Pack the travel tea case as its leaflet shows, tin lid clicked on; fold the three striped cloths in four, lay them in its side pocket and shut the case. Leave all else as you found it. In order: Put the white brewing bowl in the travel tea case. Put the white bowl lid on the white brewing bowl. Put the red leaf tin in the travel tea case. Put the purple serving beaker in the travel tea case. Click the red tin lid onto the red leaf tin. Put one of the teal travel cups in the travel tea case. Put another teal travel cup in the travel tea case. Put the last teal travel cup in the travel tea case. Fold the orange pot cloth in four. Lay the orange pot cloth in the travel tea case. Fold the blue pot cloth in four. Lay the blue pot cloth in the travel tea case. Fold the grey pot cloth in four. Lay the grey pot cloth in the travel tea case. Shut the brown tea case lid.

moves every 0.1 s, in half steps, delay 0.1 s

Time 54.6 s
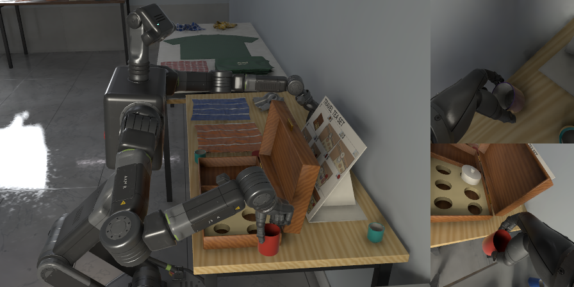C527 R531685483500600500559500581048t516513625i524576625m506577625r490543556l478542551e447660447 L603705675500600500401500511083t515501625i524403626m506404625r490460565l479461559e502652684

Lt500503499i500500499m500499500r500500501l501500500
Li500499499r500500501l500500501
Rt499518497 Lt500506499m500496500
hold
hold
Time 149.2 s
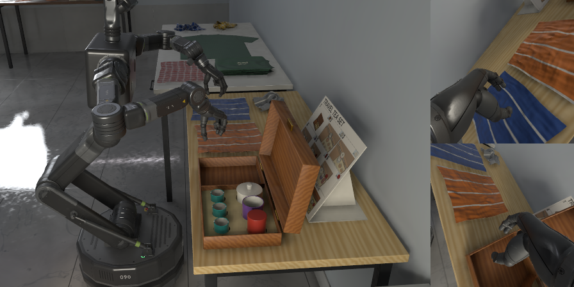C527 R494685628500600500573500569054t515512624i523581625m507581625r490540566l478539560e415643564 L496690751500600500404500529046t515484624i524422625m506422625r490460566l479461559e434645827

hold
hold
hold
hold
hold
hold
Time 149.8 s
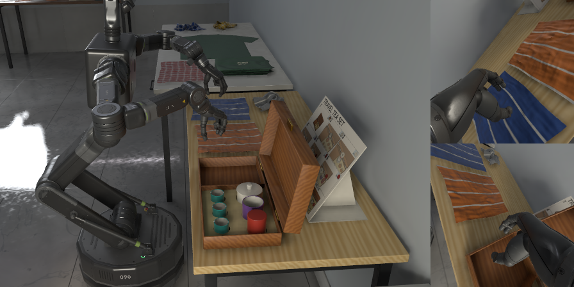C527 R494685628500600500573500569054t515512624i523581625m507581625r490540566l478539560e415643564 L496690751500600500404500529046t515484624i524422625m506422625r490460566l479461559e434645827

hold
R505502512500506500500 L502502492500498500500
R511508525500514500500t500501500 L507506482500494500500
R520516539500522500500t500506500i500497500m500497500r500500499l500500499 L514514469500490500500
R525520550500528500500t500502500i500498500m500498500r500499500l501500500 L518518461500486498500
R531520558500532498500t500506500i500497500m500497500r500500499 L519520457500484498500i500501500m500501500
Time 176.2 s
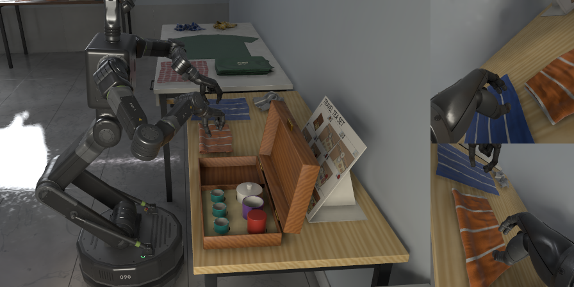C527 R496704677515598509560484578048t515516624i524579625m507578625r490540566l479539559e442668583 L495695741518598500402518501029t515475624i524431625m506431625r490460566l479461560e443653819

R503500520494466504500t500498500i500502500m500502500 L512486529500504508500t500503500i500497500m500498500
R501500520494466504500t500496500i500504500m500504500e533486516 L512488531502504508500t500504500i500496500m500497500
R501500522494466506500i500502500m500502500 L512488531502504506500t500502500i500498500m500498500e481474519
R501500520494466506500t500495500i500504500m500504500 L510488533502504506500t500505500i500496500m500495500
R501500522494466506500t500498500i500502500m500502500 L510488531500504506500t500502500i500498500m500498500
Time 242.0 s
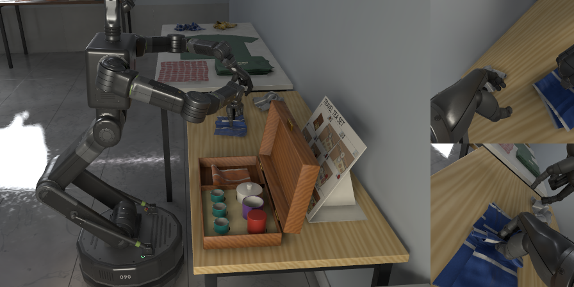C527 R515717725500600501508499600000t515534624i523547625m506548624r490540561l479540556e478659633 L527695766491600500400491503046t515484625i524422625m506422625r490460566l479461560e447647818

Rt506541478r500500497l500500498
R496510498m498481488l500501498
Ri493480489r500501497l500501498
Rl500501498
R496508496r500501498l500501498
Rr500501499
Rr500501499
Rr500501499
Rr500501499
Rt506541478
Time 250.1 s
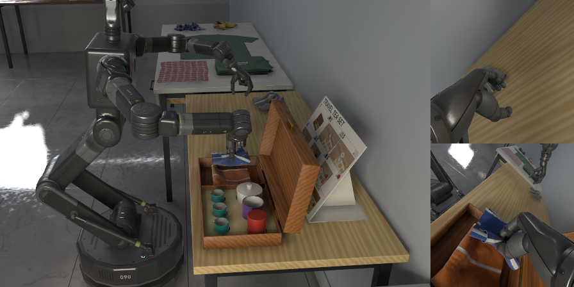C527 R512701609500600507494493600000t516535624i524548625m506547625r490543556l478542551e442647575 L527695765491600500400491503046t515484625i524422625m506422625r490460566l479461560e447647818

R501514450506500500500
R501516452506500500500
R503516458504500500500
R502516466504500500500
R500514474
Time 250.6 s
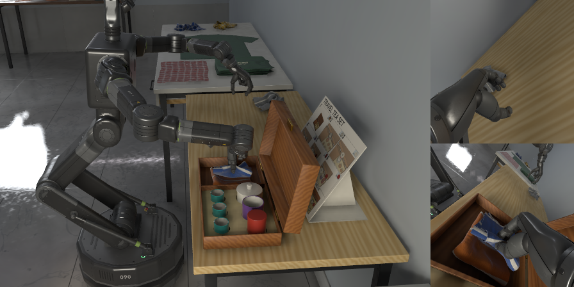C527 R513705597499599512494488599000t516535624i524548625m506547625r490543556l478542551e444650577 L527695765491600500400491503046t515484625i524422625m506422625r490460566l479461560e447647818

R499510484
R498504492
hold
hold
hold
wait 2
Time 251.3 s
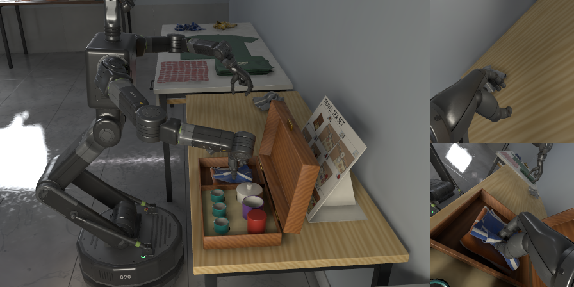C527 R513708594499599513494487599000t516535624i524548625m506547625r490543556l478542551e445650578 L527695765491600500400491503046t515484625i524422625m506422625r490460566l479461560e447647818

hold
R498496504502500498500
hold
R498498502500500500500
hold
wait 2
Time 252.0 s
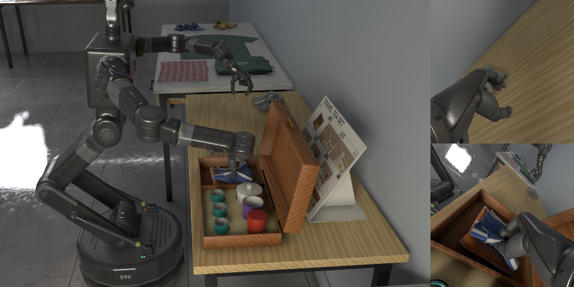C527 R513708594499599513494487599000t516535624i524548625m506547625r490543556l478542551e445650578 L527695765491600500400491503046t515484625i524422625m506422625r490460566l479461560e447647818

hold
R498500500
R498502500
R498504498
R498504498
hold
R498500500
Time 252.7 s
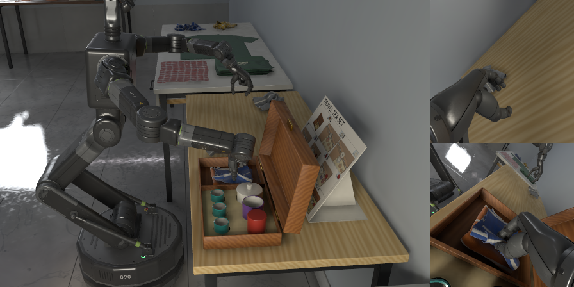C527 R513709594499599513494487599000t516535624i524548625m506547625r490543556l478542551e445651578 L527695765491600500400491503046t515484625i524422625m506422625r490460566l479461560e447647818

R500500500
hold
R498498502
hold
hold
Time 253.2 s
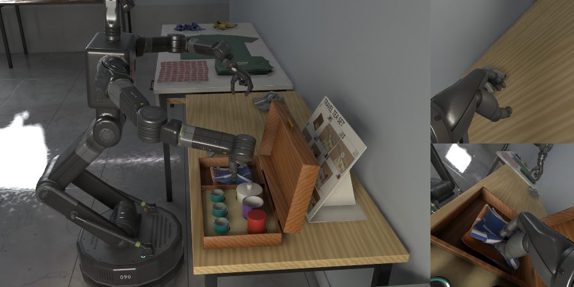C527 R513710594499599513493487599000t516535624i524548625m506547625r490543556l478542551e445651578 L527695765491600500400491503046t515484625i524422625m506422625r490460566l479461560e447647818

hold
Rt504537481i494483491m498485490r500500501
Rt502520492i498497497m500499496r500500503l501499503
Rt500499499i501513501m501515500r500498508l501498507
Rt499490500i501518500m500518500r500499506l500498505
Rt498486501i500518499m500520501
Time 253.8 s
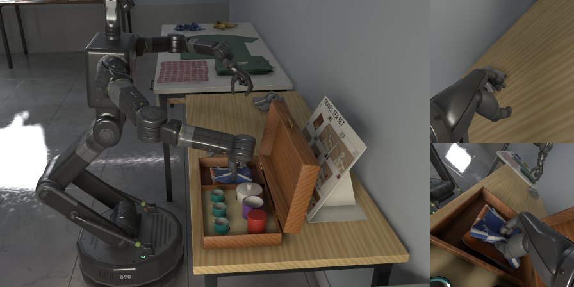C527 R513710594499599513494487599008t516535623i525559625m507558624r490541562l479540557e445651578 L527695765491600500400491503046t515484625i524422625m506422625r490460566l479461560e447647818

Rt498489501i499511499m500511501r500500502l500500502
Rt499496501i499503500m500504501
Rr500500502
Rt500501500m500499500r500500502l501500501
Rm500499500r500499501
Rr500499501
hold
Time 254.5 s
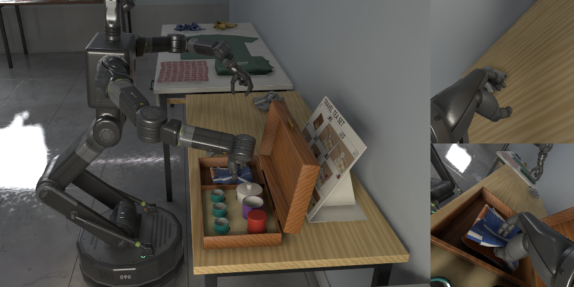C527 R513709594499599513494486599027t515526624i524568625m506568625r490540566l479539559e445651578 L527695765491600500400491503046t515484625i524422625m506422625r490460566l479461560e447647818

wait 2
R498482500
R498464498498500500500
R498448500496502500500
R496442506494504502500t500499500i500501500m500501500e487470485
R493442516492514502500
R490448527490526501500
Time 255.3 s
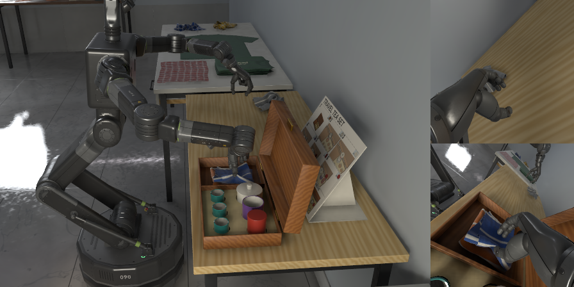C527 R513700594499599510496490599028t515525624i524568625m506568625r490540566l479539559e442646575 L527695765491600501400491503046t515484625i524422625m506422625r490460566l479461560e447647818

R488456539490532501500
R485462547490534501500t500499500i500501500m500501500
R487470553492534502500
R488474557492534500500t500498500i500502500m500502500
R492482560496530500500
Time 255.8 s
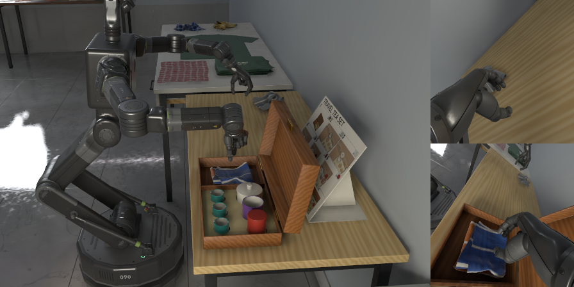C527 R510691604499600502523498597031t514524624i524570625m506570625r490540566l479539559e432641569 L527695765491600500400491503046t515484625i524422625m506422625r490460566l479461560e447647818

R494486564498528500500t501497500i500503500m500503500
R494492570500528500500i500502500m500502500
R493494578500530500500t500497500i500502500m500503500
R493496582502530500500t500498500
R495496584502528500500t500497500i500502500m500502500
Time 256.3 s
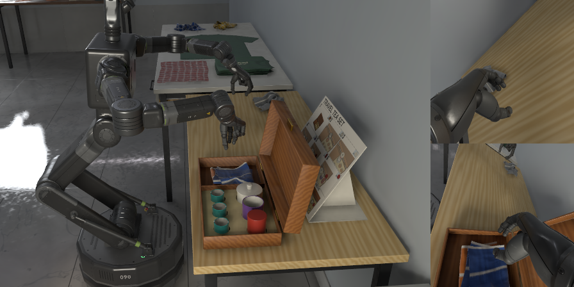C527 R509689621499600500547500588037t515521624i524573625m506573625r490540566l479539559e430640568 L527695765491600500400491503046t515484625i524422625m506422625r490460566l479461560e447647818

R495496582500528498500t500498500
R495496582500528498500t500497500i500503500m500502500e523498509
R495494582500528500500t500498500
R495494580502528500500t500498500i500502500m500502500
R495496574502528500500
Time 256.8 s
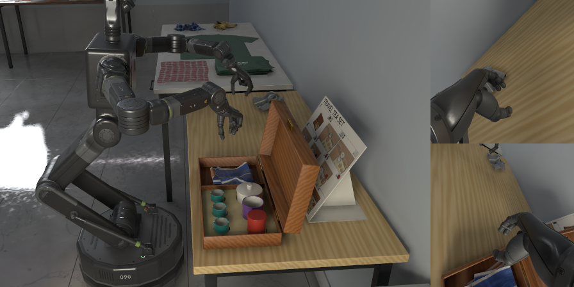C527 R508688641500600500566500575044t515517624i524576625m506576625r490540566l479539559e436641571 L527695765491600500400491503046t515484625i524422625m506422625r490460566l479461560e447647818

R494496564500524500500t500499500i500501500m500502500
R495496550500518500500m500501500
R496496536500512500500
R497498518
R498498506500502500500
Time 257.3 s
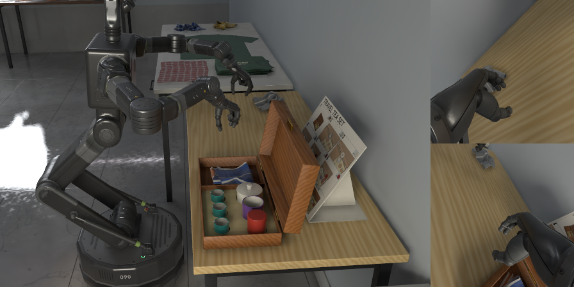C527 R508688654500600500578500563046t515517624i524577625m507578625r490540566l479539559e443643575 L527695765491600500400491503046t515484625i524422625m506422625r490460566l479461560e447647818

hold
hold
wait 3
R498500498
hold
hold
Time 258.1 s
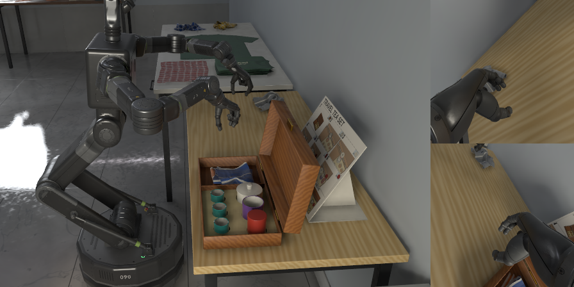C527 R508688654500600500578500563046t515516624i524577625m507578625r490540566l479539559e443643575 L527695765491600500400491503046t515484625i524422625m506422625r490460566l479461560e447647818

hold
B500501500
B502508500
B505520500
B508535500
L501502512498500500500 B511547501
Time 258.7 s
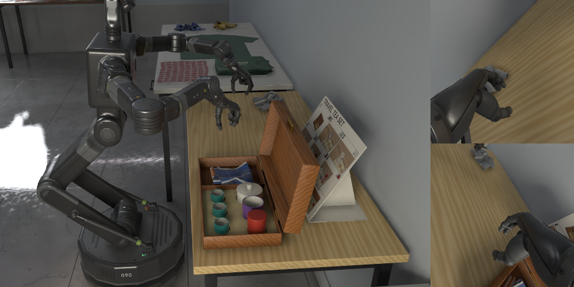C527 R509688660500600501578499563046t515516624i524577625m507578625r490540566l479539559e444643582 L528694771491600501400491503046t515484625i524422625m506422625r490460566l479461560e448647825

L499502512 B513556501
B514560501
B514560501
B513556501
B512548501
